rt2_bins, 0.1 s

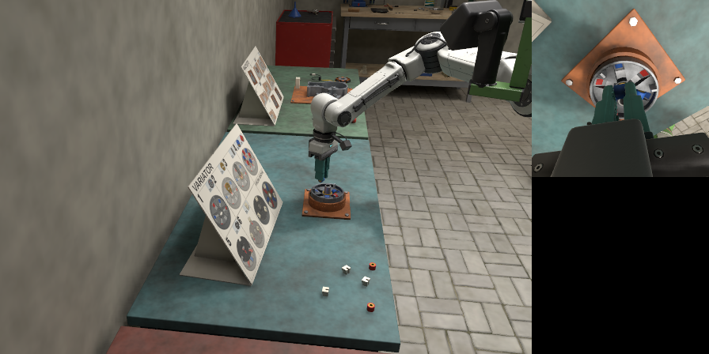R 872 -61 101, 0 0 -100, -16 -99 0, 13. Base. Camera 363 1235 799, 43 -78 -46, -87 -48 1

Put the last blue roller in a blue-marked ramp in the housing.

0 128 128 123 128 128 128 254 128 128 128
